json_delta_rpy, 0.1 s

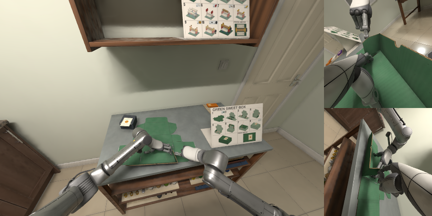R 509 -167 78, 48 -10 -87, 39 91 11, 0, tips 27 86 101, 30 118 131, 5 43 71, -11 41 63. L 567 13 -6, 1 0 -100, 0 100 0, 104, tips 6 40 114, 25 -143 111, 7 -143 112, -12 -143 108. Base. Camera 139 -4 716, 81 -2 -59, -3 -100 0

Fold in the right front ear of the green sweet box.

{"right": {"position": {"x": -4.8, "y": 8.8, "z": -2.6}}}
